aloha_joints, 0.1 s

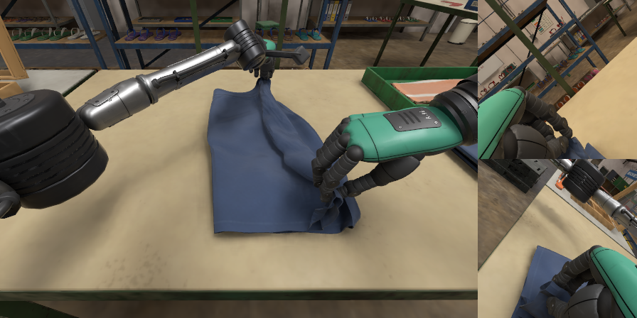R joints 73 77 -39 129 125 -65 -39, 411 -133 75, 1 25 -97, 7 97 25, 0, tips 17 45 122, 22 60 126, 3 57 125, -13 53 122, -28 54 109. L joints 108 3 -80 49 40 -42 46, 820 -75 73, 46 -12 -88, -84 26 -48, 0, tips 17 -47 122, 26 -55 126, 4 -52 125, -12 -48 122, -27 -50 109. Torso joints 98. Base. Head 0 24. Camera 240 0 303, 72 0 -69, 0 -100 0
[1.879, 0.044, -1.404, 0.856, 0.696, -0.729, 0.811, 0.00, 0.017, -0.047, 0.122, 0.026, -0.055, 0.126, 0.004, -0.052, 0.125, -0.012, -0.048, 0.122, -0.027, -0.050, 0.109, 1.280, 1.337, -0.677, 2.247, 2.180, -1.142, -0.683, 0.00, 0.017, 0.045, 0.122, 0.022, 0.060, 0.126, 0.003, 0.057, 0.125, -0.013, 0.053, 0.122, -0.028, 0.054, 0.109, 0.098, 0.000, 0.000, 0.000, 0.000, 0.420]

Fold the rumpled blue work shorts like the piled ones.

[1.863, 0.034, -1.410, 0.842, 0.680, -0.713, 0.814, 0.00, 0.019, -0.071, 0.109, 0.020, -0.036, 0.118, 0.004, -0.045, 0.121, -0.012, -0.048, 0.122, -0.027, -0.049, 0.109, 1.204, 1.404, -0.690, 2.270, 2.180, -1.080, -0.753, 0.00, 0.019, 0.067, 0.110, 0.020, 0.042, 0.118, 0.005, 0.049, 0.121, -0.013, 0.052, 0.122, -0.028, 0.054, 0.109, 0.098, 0.000, 0.000, 0.000, 0.000, 0.420]
